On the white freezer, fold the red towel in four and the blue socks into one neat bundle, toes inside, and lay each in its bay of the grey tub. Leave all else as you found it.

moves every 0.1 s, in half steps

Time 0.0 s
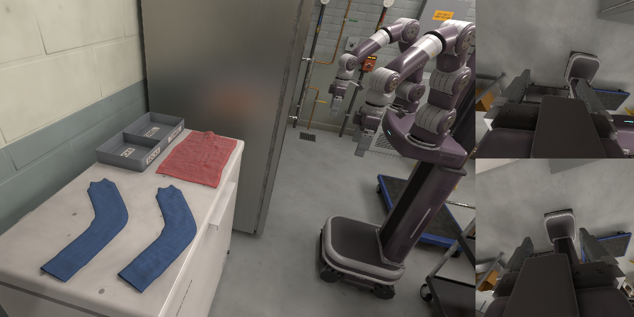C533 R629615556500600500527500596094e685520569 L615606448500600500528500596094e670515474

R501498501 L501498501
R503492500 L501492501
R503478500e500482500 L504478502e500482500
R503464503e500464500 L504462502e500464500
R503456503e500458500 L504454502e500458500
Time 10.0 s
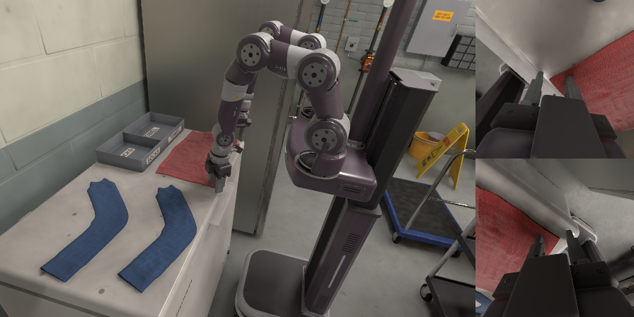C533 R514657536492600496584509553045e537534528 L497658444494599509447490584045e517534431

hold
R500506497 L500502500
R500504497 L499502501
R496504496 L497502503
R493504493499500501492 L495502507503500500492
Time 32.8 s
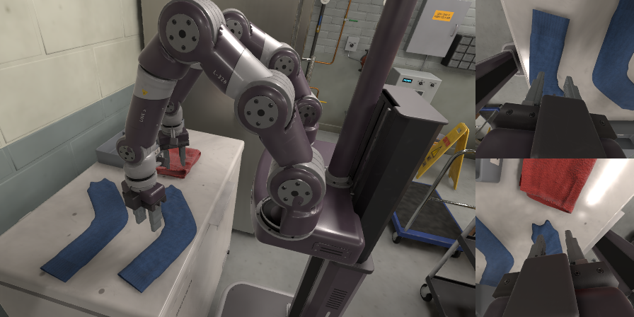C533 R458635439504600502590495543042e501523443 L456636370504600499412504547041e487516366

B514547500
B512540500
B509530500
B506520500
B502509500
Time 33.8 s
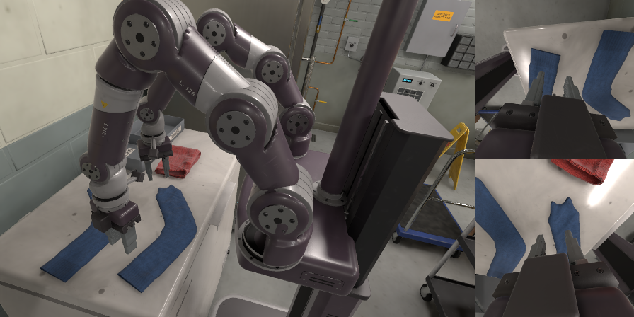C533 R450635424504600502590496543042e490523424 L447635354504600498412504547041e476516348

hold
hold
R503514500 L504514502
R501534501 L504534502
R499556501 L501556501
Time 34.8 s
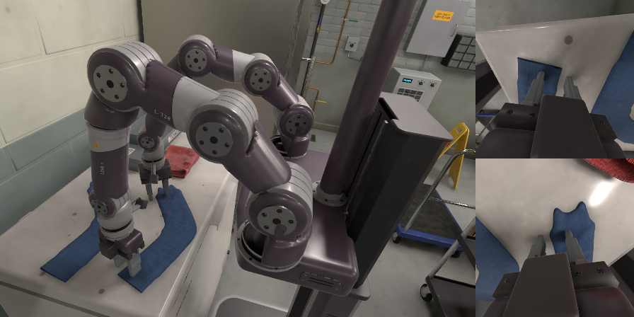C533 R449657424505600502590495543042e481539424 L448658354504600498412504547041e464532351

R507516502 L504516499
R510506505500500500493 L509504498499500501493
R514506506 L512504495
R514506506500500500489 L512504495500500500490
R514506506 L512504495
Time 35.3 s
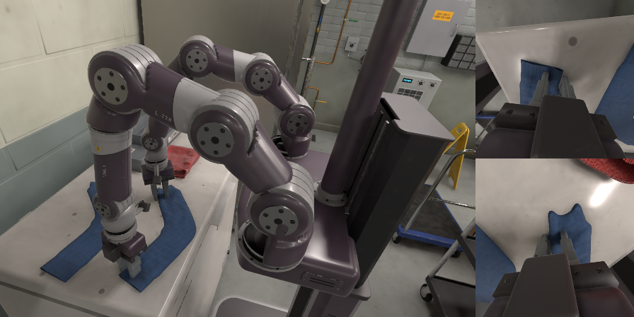C533 R451658425503600502590496544025e481539424 L449658354503600498412504547026e464534351

R514506506500500500490 L512504495500500500490
R514506506499500499490 L513506494
R512508505499500499493 L512506495500500500492
R514508506 L513506494500500497492
R512508505501500499495 L510506496500500500495
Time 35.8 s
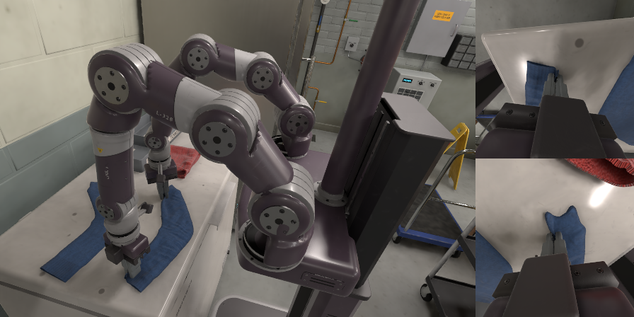C533 R453658426503600501590496544006e481538425 L451658352504600498412504547005e464533350

R511508503 L509506498500500500500
L509506498
hold
hold
hold
R500492503499500501500 L499490499500500500500
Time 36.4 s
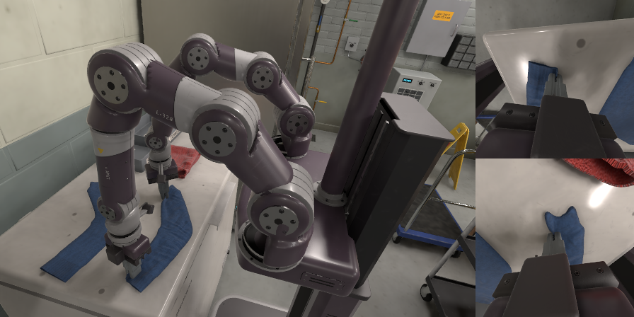C533 R453658426503600502590496544002e482538425 L452658352503600498412503547002e464533350

R489472502500498503500 L490470501501500501500
R472442501500498506500 L477440502501498504500
R460418501498498507500 L469418501501498507500
R448416501498496507500 L456418502502496509500
R432430502497494505500 L442430501503496506500
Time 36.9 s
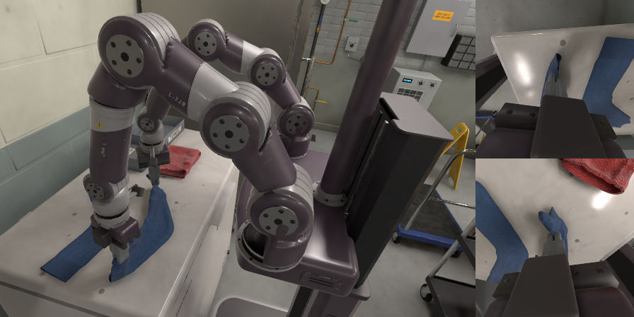C533 R444642427498600501589501546002e486529426 L444642352498600500411498546002e472521347

R413458502498492504500 L429456502501496504500
R404486503500492503500 L420484504500494503500
R404506503500494506500 L419504503501494501500
R409516504500494508500 L426516502501494501500
R422528503499494511500 L435526502
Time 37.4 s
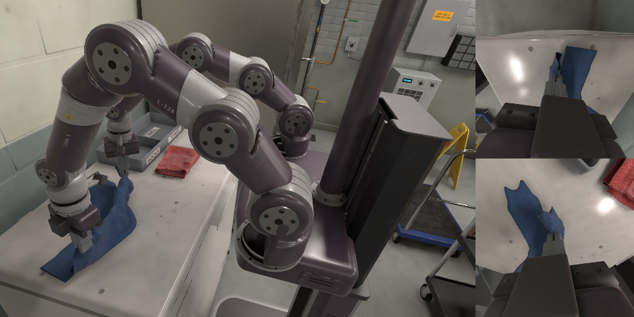C533 R419638427496600500586504552002e478540427 L423639353497600501409497541002e467525345

R430540503501494516500 L443536503500496503500
R439546504500496518500 L452544503500496503500
R446548503500496518500 L457546503500496503500
R453544502500496518500 L462542502
R462538502502498517500 L469538501501498501500
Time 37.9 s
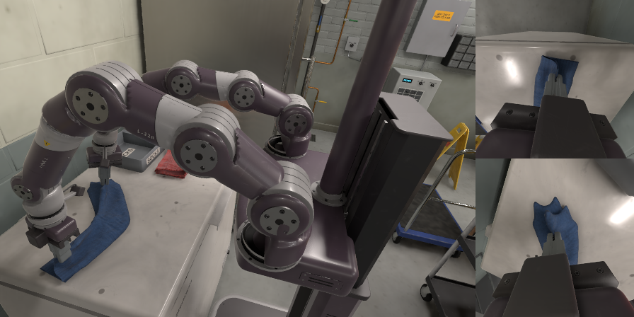C533 R402650428482598500582515555002e472557427 L409650354497600500408497538002e457541346

R469532501501498516500 L474532501
R476526500499498514500 L480526502499498501500
R487514501 L490514501499498501500
R499504501
hold
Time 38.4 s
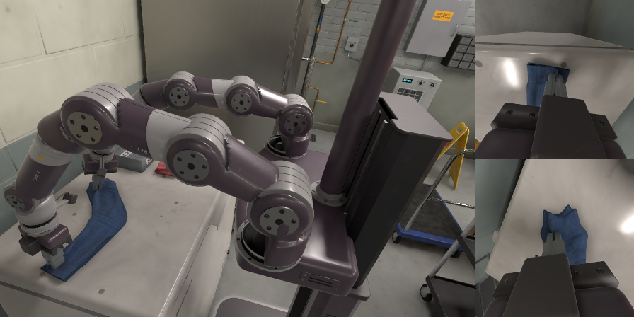C533 R396656428473596500580522556002e471563427 L404656354497600500407497537002e454548346

hold
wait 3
R503500500
hold
hold
R499496499501500501511 L497498503500500500511
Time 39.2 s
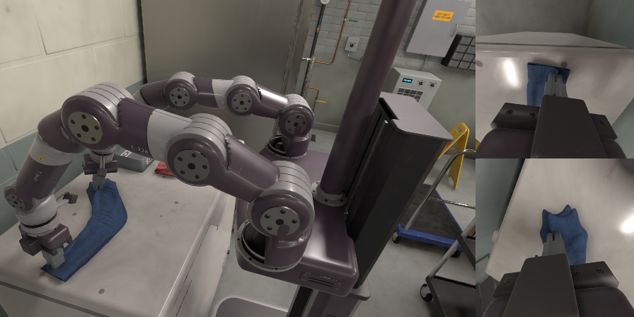C533 R396656428473596500580522556002e471564427 L404656354497600500407497537002e454548346

R495492494501500501524 L493498504500500500524
R492490494 L491498505
R490490492499500501500 L488496505
R482490486498500507500 L481494509
R476486482499498514500 L474490513
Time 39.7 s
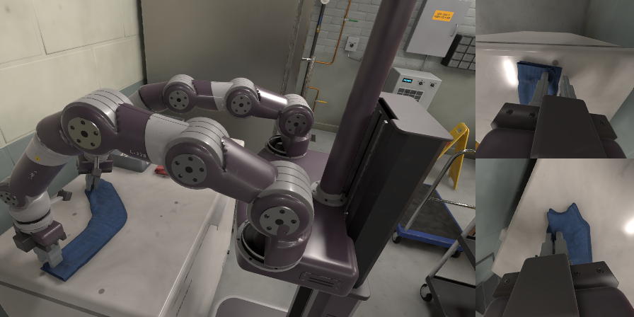C533 R392653425470595500579525556023e470565426 L399655356497600500407497537026e453551347

R477470483500498518500 L472474511
R484452488501494516506 L478458509501504501503
R496462504505472512500 L496462501501526501500
R506482519510450508505 L512474492501550504500
R509496525512442505500 L519490491501560504500
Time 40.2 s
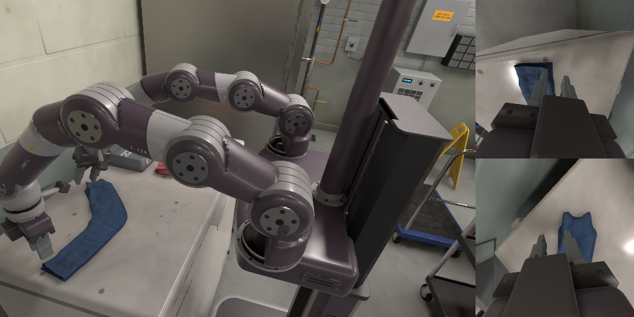C533 R389646426460591495557530576037e472558427 L397648356495600502420495560029e454548346

R509502525515440505505 L518498490501564501505
R507504523515440505500 L516502488501564501500
R507506523515438505505 L516502488503564503503
R509506522514438504500 L518502490501564501500
R510504523514440504505 L516502491500564503503
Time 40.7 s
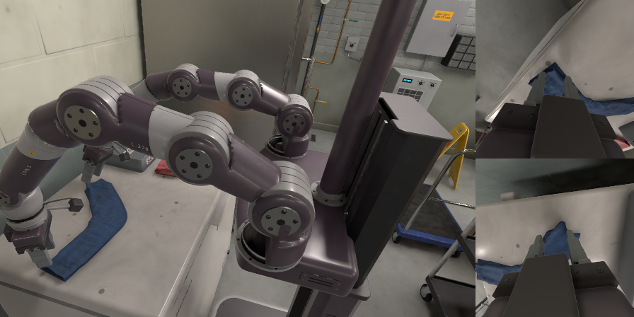C533 R390648432462591484504518598052e472559434 L401649353496600506470493595040e455545343

R509502522512444505500 L516502491501564504500
R507504520512450505500 L518502490503564503500
R506504516510462505500 L518502490501560501500
R505500509505474503500 L515502489501554501504
R504500504503486500500 L512502492501540501500
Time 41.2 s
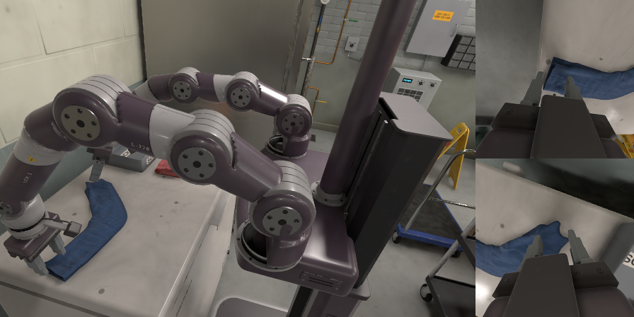C533 R392649436466592479468509594052e472563439 L405650350498599510521491597044e455543340

L509500495501526501500
L506498497499514501500
hold
L503498503500500500500
hold
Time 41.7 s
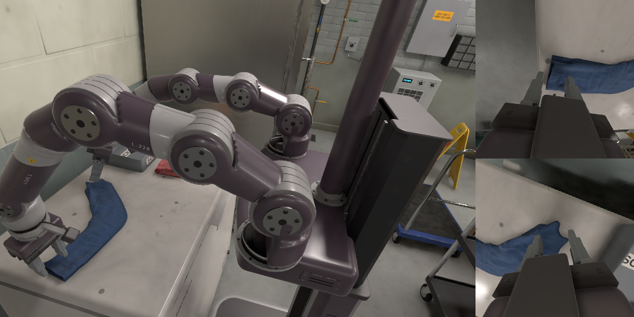C533 R392649436466592479466509594052e472564439 L406650350498599510534491594044e456543340

hold
hold
hold
R504496499
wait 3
R499506499500500503500 L504508502500500500497
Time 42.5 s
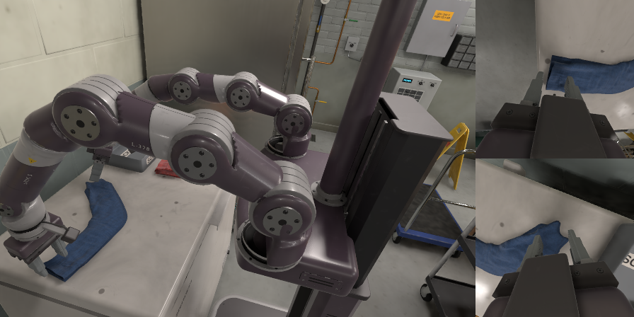C533 R392649436466592479466509594052e472563439 L405650350498599510534491594044e456543340

R496516496500498506500 L504518504500498500497
R497524497 L504524504
R499530499 L504528502
R501528499499500501500 L503528500
R504520499 L503520500
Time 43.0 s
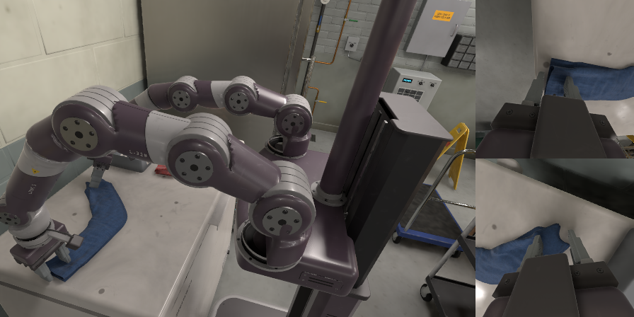C533 R390656435464591478465509593052e471569439 L406657350498599510533491594041e454548341

R506514497500500500503 L503510503
R507514493500500500492 L504506507500500500495
R506514492499500499490 L505506509
R509512486497500497492 L504506510500500500493
R509512484497498497490 L504506510
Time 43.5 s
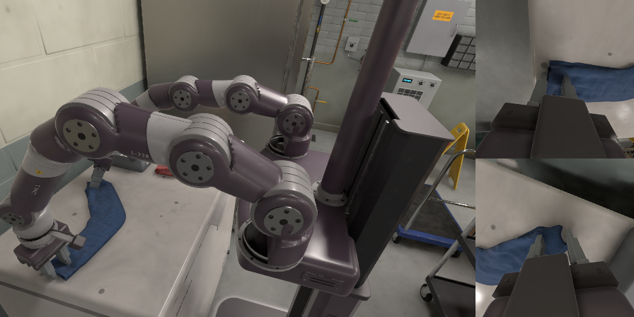C533 R391656435462590480466507594037e472569438 L406658352498600509533492594030e454549342

R509512484497498497492 L505506509501500499492
R509512486 L507506507
R509514489497500497492 L505508506500500500495
R510514491 L507508507
R509514492500500497493 L507508507500500500493
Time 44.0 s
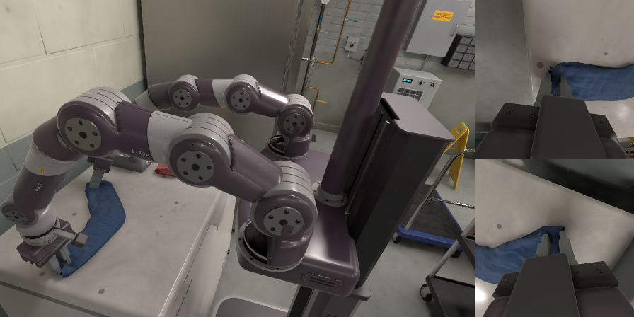C533 R392656432463590478465509593021e472568437 L407658353498599510533491594017e454549343

R509514489 L505508509
R509516489501500499494 L505510509500500500497
R509516489 L507510507
R510516491500498497495 L507510507
R509516492
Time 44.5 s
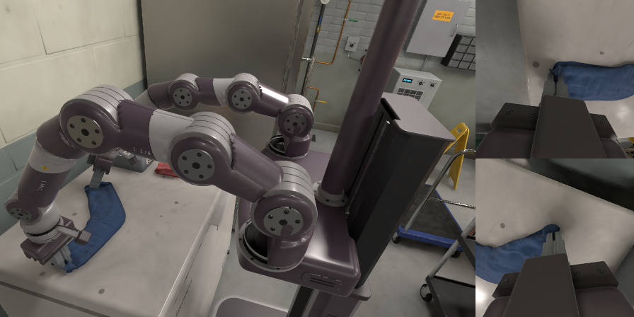C533 R392656430463590478465508594004e472567436 L407658355497599510533491594006e454548344

hold
R507516496
hold
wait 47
R510502491501498499500
R515482484503498500500
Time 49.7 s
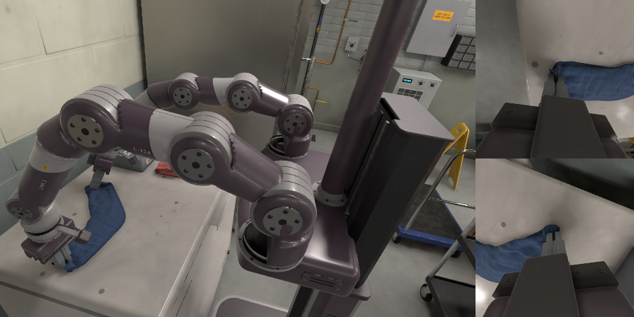C533 R393656429463591478465508593004e472566435 L407658355497599510533491594006e454548344

R517452474507494502500
R522430464511492503500
R531428448515488505500
R539440436518484508500
R544468426519482510500
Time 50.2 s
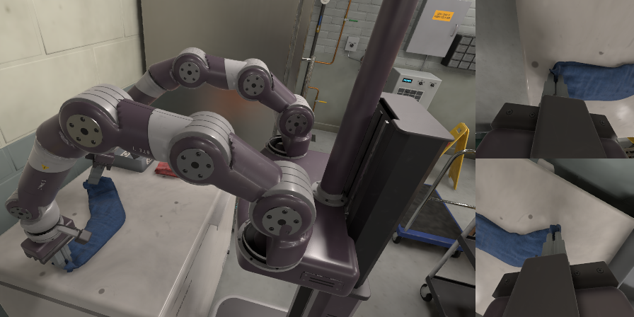C533 R399641419461591484458497591004e478545426 L407658355498599510533491594006e454548344

R545498422519482510500
R541520431518484508500
R533536447514488506500
R523542460508490506500
R518542473505492506500
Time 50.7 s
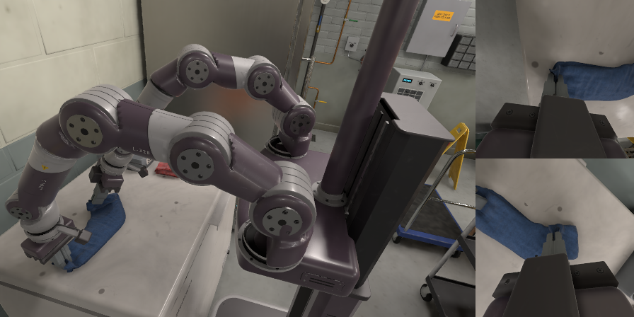C533 R409645401456589493447480582004e481543413 L407658355497599510533491594006e454548344

R514536480504496504500
R512528486503498503500
R507516493
hold
hold
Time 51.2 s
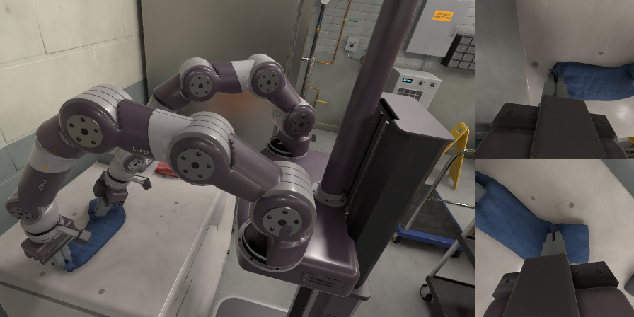C533 R411653396453588494445476580004e483550410 L407658355497599510533491594006e454548344

hold
hold
R499500501503498500500
hold
R499500501500500500500
hold
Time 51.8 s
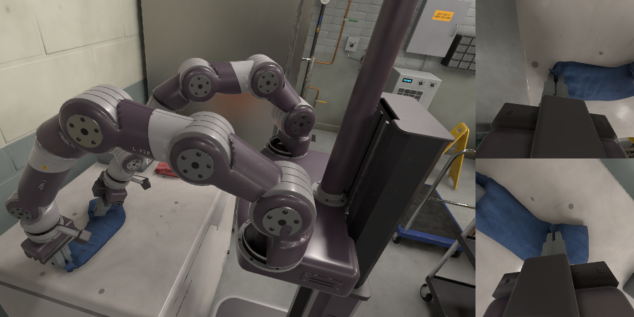C533 R411653397453588494445476580004e483550410 L407658355497599510533491594006e454548344

hold
hold
R503498497500500500511
R503498495500500500525
R505498493
R506498492
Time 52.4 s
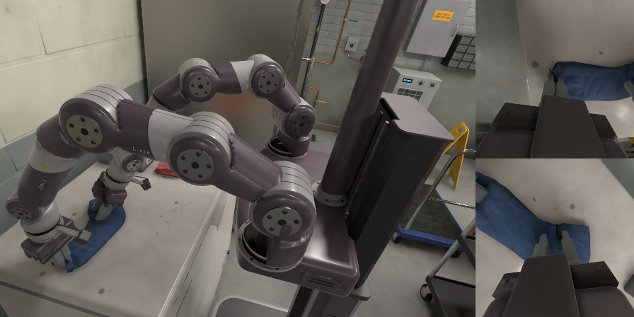C533 R411652396453588494445476580029e483550410 L407658355497599510533491594006e454548344

R506496486496500498500
R507494481492500497500
R507494478489500497500
R508482482489500497500
R509454486488500495500e505460506
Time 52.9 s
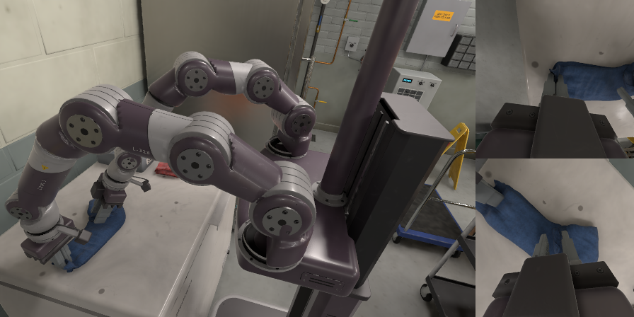C533 R413650391456589488444483581029e480545408 L407658355498599510533491594006e454548344

R513434496488502492503e518448517
R517428525492510491500
R525440561498518489506
R534464585501524483500
R540482598501528477504
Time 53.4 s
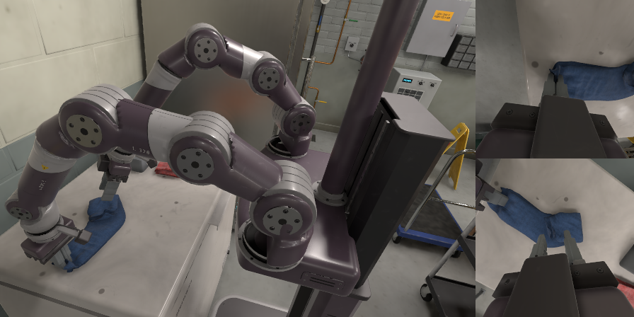C533 R419635401463592488454493588036e486530416 L407658355497599510533491594006e454548344

R544490600501530477500
R545490602501530477504
R545490602503530476500
R544490600503530476504
R544490600504530478500
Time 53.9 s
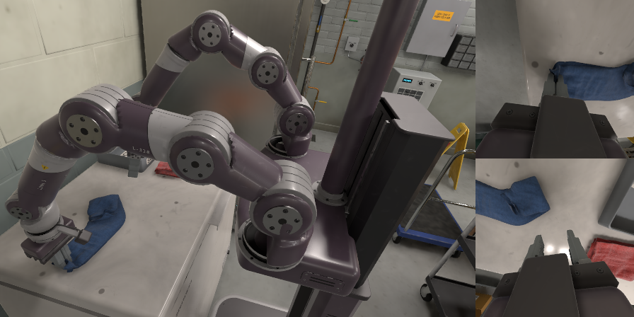C533 R431632428481598496479500598048e488524429 L407658355497599510533491594006e454548344

R544490600504530478504
R542490594503528479500
R535492581502524482500
R528494561504518486500
R519496542502514490500
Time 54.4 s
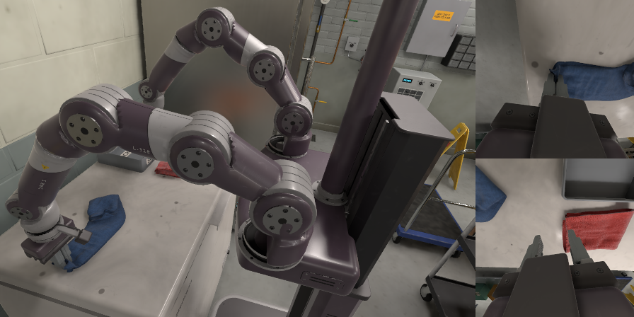C533 R441630451497600499502501600052e490523440 L407658355497599510533491594006e454548344

R510498520
hold
hold
hold
R500500500 L505496506500498500500
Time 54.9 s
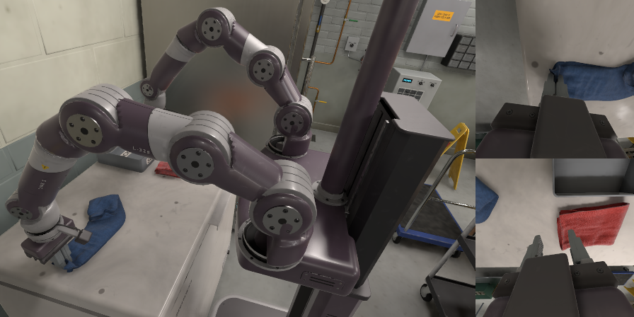C533 R442630453499600500505500600052e490523441 L407658355497599510533491594006e454548344

L507478510499494501500
L503450516497492503495
L503424524497488503500
L505416536496482504500
L504420550494480505500
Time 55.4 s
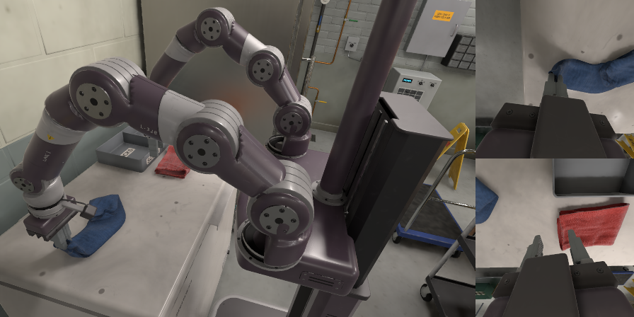C533 R442630453500600500505500600052e490523441 L408643361494600507523495597004e460536348

L504432564494478505500
L504442574494476505500
L506456581494474505500
L505470584494474505500
L505496587491472505500
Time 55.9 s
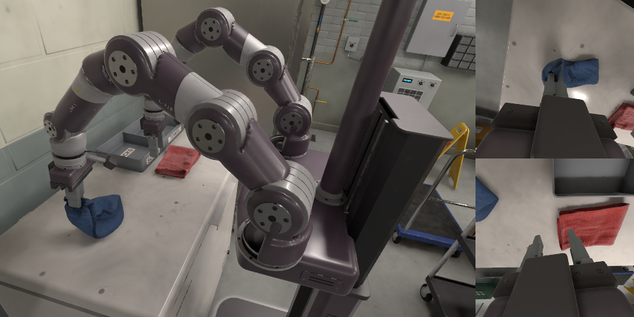C533 R442630453500600500505500600052e490523441 L409630380488599499503501600004e467530361

L505524584491472505500
L504540577494474505500
L505546571494476505500
L504546558494480505500
L505544544496484504500
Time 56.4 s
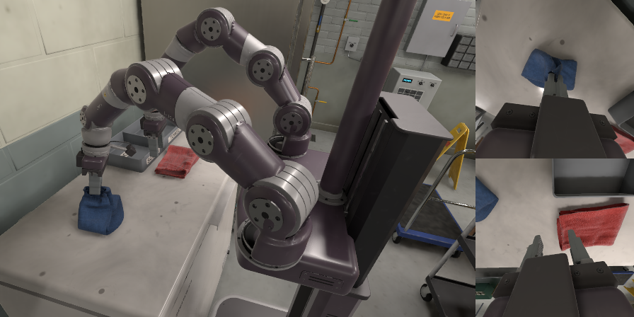C533 R442630453500600500505500600052e490523441 L410639403486598487477509597004e467545377

L504542531497486503500
L502538523497488503500
L502534517499490501500
L502528511499492501500
L503514506
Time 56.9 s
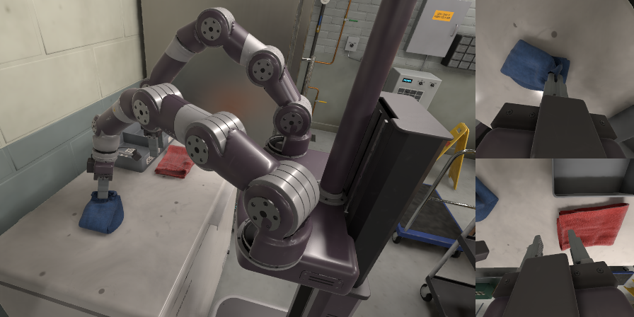C533 R442630453500600500505500600052e490523441 L410650410486597482467512594004e466559383

L501502501500498500500
hold
L503498497
hold
hold
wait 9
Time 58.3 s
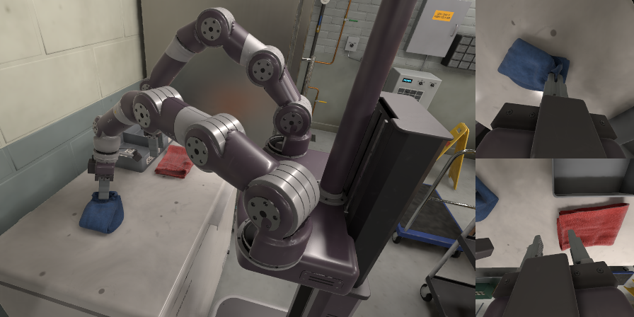C533 R442630453500600500505500600052e490523441 L411650410486597482467512593004e466560383

L500498506504500502525
L496496514508500503500
L492492524510498505500
L490484531512498505500
L491462526514500506500
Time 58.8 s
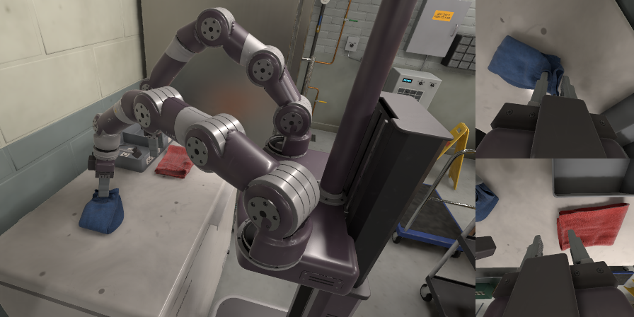C533 R442630453500600500505500600052e490523441 L409649416484598489466504594029e466560384

L495440512512502505507
L504432478507510499500
L512438441502518496511
L517462415499524493500
R500498494 L520480402499530490511
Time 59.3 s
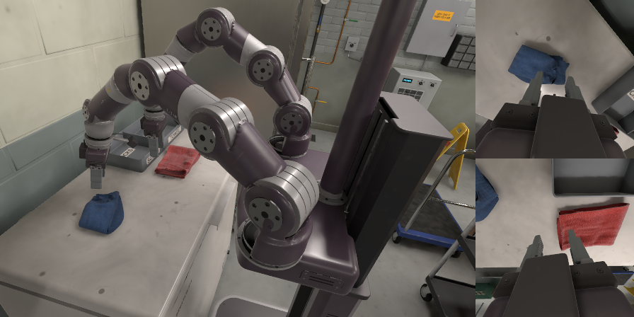C533 R442630454500600500505500600052e490523441 L409635410483598497475499597047e468540375

R491502484500496500500 L521490398499532490500
R479508471497492503503 L521492395498532491511
R462514451493486504500 L520492396496534490500
R450518435491482505500 L520492396498534489511
R443522425490480507500 L520492396498534489500
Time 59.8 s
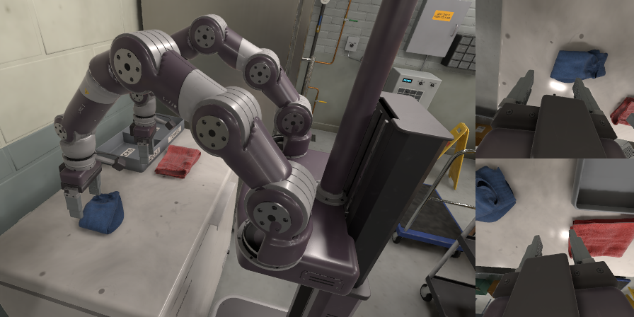C533 R434633443498600495495504600055e485529437 L414632379491600501509500600080e468528359

R439524420487478506500 L521492398498532491510
R437524417487478506500 L521492401498532491500
R439522420487480506500 L519492410498528491504
R442522423488480508500 L514494431496522493500
R446520430488480508500 L511496452497516494500
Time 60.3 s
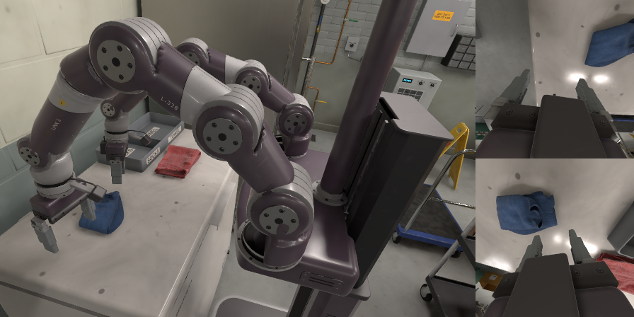C533 R418639423496599485477514596055e476543429 L418630356498600501534500594094e469523346

R459516448490486507500 L508498476
R472510463491490505500
R487504482
L503498500
hold
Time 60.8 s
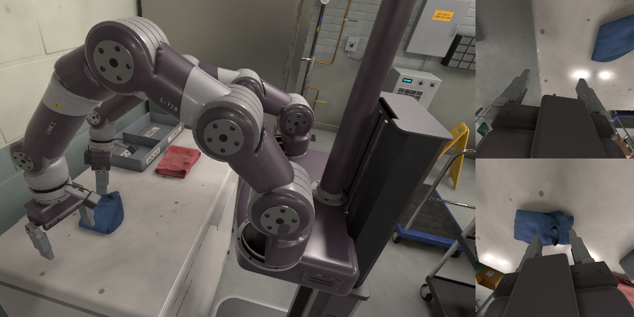C533 R409643412494597478467519592055e473552426 L419630352500600501539500592094e469523344

R503498500
hold
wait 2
R504496502
hold
R503498500
